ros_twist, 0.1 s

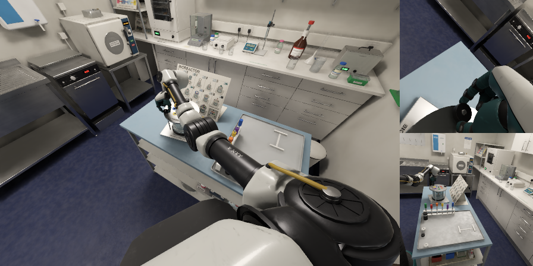R 683 -104 183, 0 0 -100, 66 76 0, 12, tips 9 27 125, 19 63 126, 7 45 70, -10 42 62, -22 41 56. Base. Head -25 50. Camera 64 -35 688, 58 -27 -77, -42 -91 0

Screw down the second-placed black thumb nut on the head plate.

twist: {linear: {x: 0.000, y: 0.000, z: 0.000}, angular: {x: 0.00, y: 0.00, z: 0.00}}
gripper: {position: 0.000}
thumb: {thumb_x: 0.006, thumb_y: 0.010, thumb_z: -0.008}
index: {index_x: 0.000, index_y: 0.000, index_z: 0.000}
middle: {middle_x: 0.000, middle_y: 0.000, middle_z: 0.000}
ring: {ring_x: 0.000, ring_y: 0.000, ring_z: 0.000}
little: {little_x: 0.000, little_y: 0.000, little_z: 0.000}
cmd_vel: {linear: {x: 0.000, y: 0.000}, angular: {z: 0.00}}
head: {pan: 0.00, tilt: 0.00}
